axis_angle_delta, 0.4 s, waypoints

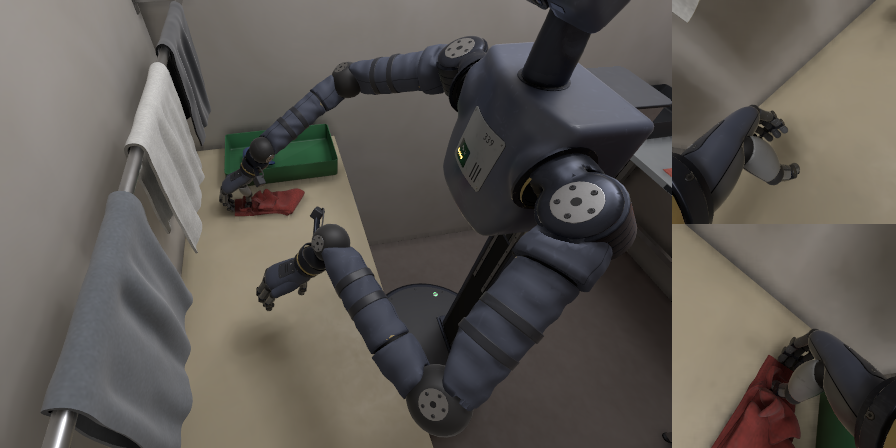R 659 -305 818, 0 1 -100, 100 6 0, 31, tips 15 23 125, 21 70 125, 4 69 125, -13 70 122, -28 72 110. L 519 81 914, 0 0 -100, -100 3 0, 52, tips 15 -13 124, 21 -80 125, 4 -80 125, -13 -81 122, -27 -83 109. Base. Camera 463 497 1636, -9 -64 -76, -99 14 0

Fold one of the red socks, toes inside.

right position: -0.4 0.0 -0.1; rotation: 0.20 -0.59 -0.78 0.3; gripper: 1.6; thumb: 0.0 0.8 0.0; index: 0.0 -0.7 0.0; middle: 0.0 -0.8 0.0; ring: 0.0 -0.9 0.0; little: 0.0 -0.9 0.0
left position: 0.0 0.0 0.0; rotation: 0.09 -0.03 -1.00 0.9; thumb: 0.0 0.0 0.0; index: 0.0 0.0 0.0; middle: 0.0 -0.1 0.0; ring: 0.0 0.0 0.0; little: 0.0 0.0 0.0
base: 0.0 0.0 0.0
